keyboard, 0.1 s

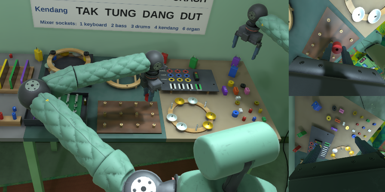R 582 884 1357, 0 100 0, 66 0 -75, 110. L 119 1029 1132, -1 100 0, 51 1 -86, 30. Base. Camera 1166, 7 67 74, 100 -10 0

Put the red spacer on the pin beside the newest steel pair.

L> d23 s6 e2 x8
